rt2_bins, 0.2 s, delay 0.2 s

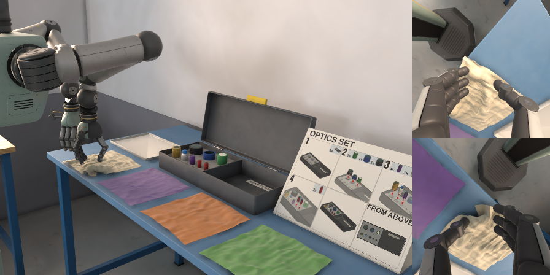R 315 -40 75, -1 0 -100, -71 70 0, 44, tips 0 -32 145, 23 30 147, 0 30 147, -23 31 146. L 337 142 75, 0 -1 -100, 81 58 -1, 46, tips 0 32 145, 23 -31 147, 0 -31 147, -23 -31 147. Base. Camera -426 -1441 647, 66 69 -30, 73 -69 2

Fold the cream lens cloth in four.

0 128 128 129 128 128 153 166 128 128 128 128 128 128 128 128 128 128 128 128 128 128 129 128 128 102 164 128 128 128 128 128 128 128 128 128 128 128 128 128 128 128
